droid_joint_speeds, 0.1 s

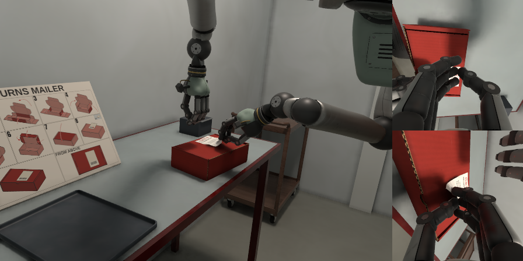R joints -4 -6 -55 107 70 -40 -27, 493 25 116, 80 0 -59, 59 3 80, 0, tips 0 -6 144, 23 -1 144, 0 7 147, -23 -2 144. L joints 96 18 -112 82 -70 7 -25, 586 95 164, 4 -1 -100, 100 1 4, 0, tips 0 9 145, 23 -3 146, 0 -6 147, -23 -3 146. Torso joints 817. Base. Camera -49 841 407, 61 -74 -28, -76 -65 6

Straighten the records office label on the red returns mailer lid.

[-0.04, -0.01, -0.02, 0.00, 0.04, 0.00, -0.05, 1.00, 0.000, 0.000, 0.000, 0.000, 0.000, 0.000, 0.000, 0.000, 0.000, 0.000, 0.000, 0.000, -0.16, -0.37, 0.02, -0.26, 0.03, -0.05, 0.13, 1.00, 0.000, 0.000, 0.000, 0.000, 0.000, 0.000, 0.000, 0.000, 0.000, 0.000, 0.000, 0.000, 0.000, 0.000, 0.000, 0.00]
